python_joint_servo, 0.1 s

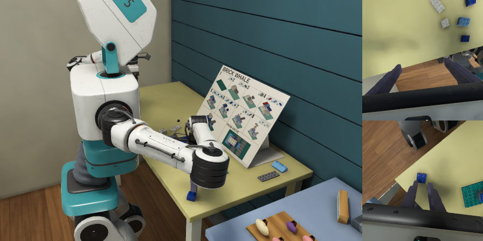R joints 89 58 -100 134 -98 82 -65, 319 -208 842, 0 1 -100, 62 79 1, 29. L joints 114 112 -88 134 -79 113 -155, 220 440 973, 0 0 -100, 0 -100 0, 128. Torso joints 323. Base. Camera -36 -1030 1569, 30 84 -45, 94 -33 1
right.servo_j([1.558, 1.018, -1.746, 2.343, -1.705, 1.433, -1.140])
right.gripper.move(0.029)
left.servo_j([1.988, 1.948, -1.539, 2.339, -1.377, 1.976, -2.710])
left.gripper.move(0.128)
torso.move(0.323)
base.move(0.000, 0.000, 0.000)

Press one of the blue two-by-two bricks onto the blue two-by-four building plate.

right.servo_j([1.555, 1.021, -1.752, 2.348, -1.712, 1.442, -1.124])
left.servo_j([1.987, 1.947, -1.540, 2.340, -1.378, 1.975, -2.710])
